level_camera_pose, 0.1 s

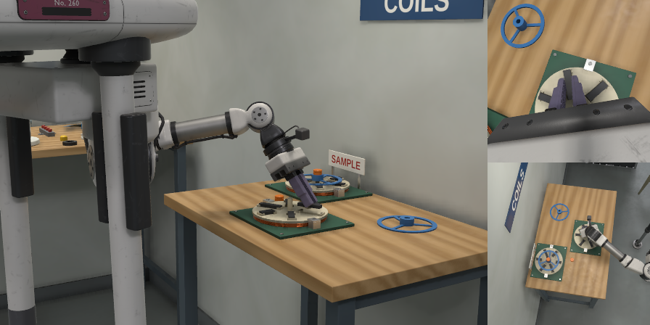R 150 385 1476, 50 81 -30, -51 0 -86, 13. Base. Camera 441, 0 20 98, 100 0 0
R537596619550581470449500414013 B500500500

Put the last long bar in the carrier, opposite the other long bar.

R538597619550581470449500414000
